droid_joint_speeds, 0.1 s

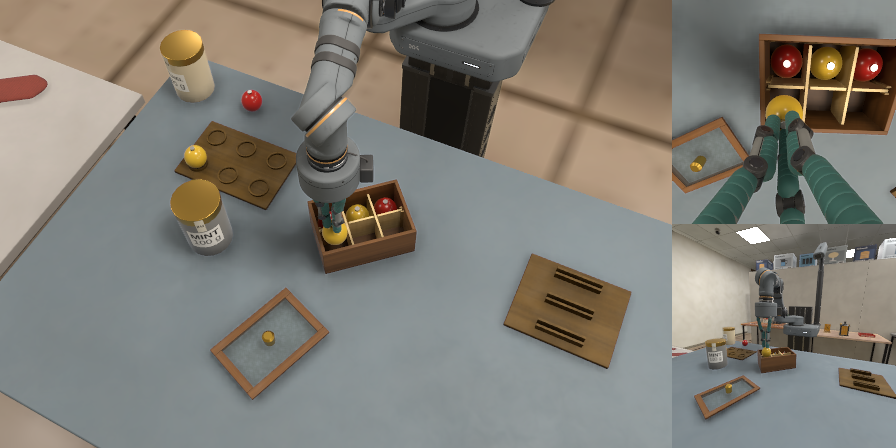R joints 40 -55 46 55 -29 94 -99, 631 18 129, 0 0 -100, -100 7 0, 8. Torso joints 921. Base. Camera 1156 337 1142, -44 -27 -86, -44 90 -5

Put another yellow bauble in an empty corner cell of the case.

[0.21, -0.25, 0.17, 0.17, 0.18, -0.45, 0.22, 0.95, 0.000, 0.000, 0.000, 0.00]
